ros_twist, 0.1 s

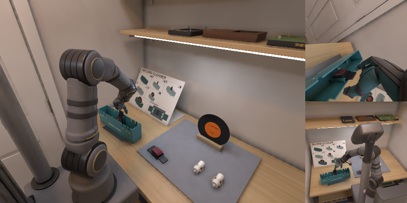R 359 287 154, 28 6 -96, -24 97 0, 35, tips 13 6 105, 13 72 106, 5 36 61. Base. Camera -15 -379 627, 59 64 -49, 74 -68 0

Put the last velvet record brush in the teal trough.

twist: {linear: {x: 0.020, y: -0.155, z: -0.010}, angular: {x: 0.10, y: -0.22, z: 0.64}}
gripper: {position: 0.036}
thumb: {thumb_x: 0.000, thumb_y: 0.000, thumb_z: 0.000}
index: {index_x: 0.000, index_y: 0.000, index_z: 0.000}
middle: {middle_x: 0.000, middle_y: 0.000, middle_z: 0.000}
cmd_vel: {linear: {x: 0.000, y: 0.000}, angular: {z: 0.00}}
